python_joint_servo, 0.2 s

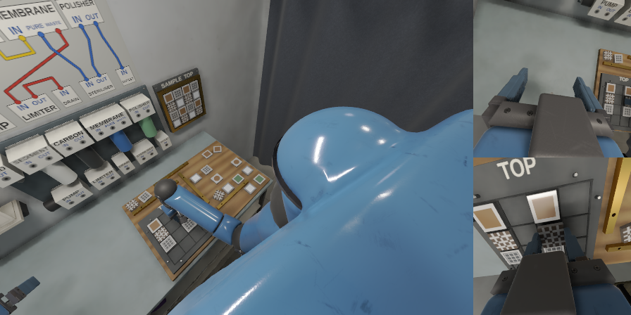R joints -16 8 103 0 -110 16, 460 -107 61, 0 0 -100, 0 -100 0, 47. L joints 22 7 137 14 -109 -13, 491 330 267, 60 0 -80, 0 -100 0, 94. Torso joints 740. Base. Camera 82 -56 820, 43 -46 -77, -73 -68 0
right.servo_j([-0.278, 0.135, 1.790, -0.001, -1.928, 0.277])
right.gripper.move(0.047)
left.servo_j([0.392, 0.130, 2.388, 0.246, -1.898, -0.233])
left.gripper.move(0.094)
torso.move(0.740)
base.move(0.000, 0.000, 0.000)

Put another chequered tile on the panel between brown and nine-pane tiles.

right.servo_j([-0.288, 0.135, 1.777, -0.001, -1.914, 0.294])
right.gripper.move(0.037)
left.servo_j([0.393, 0.129, 2.388, 0.247, -1.898, -0.234])
base.move(0.000, 0.000, 0.001)
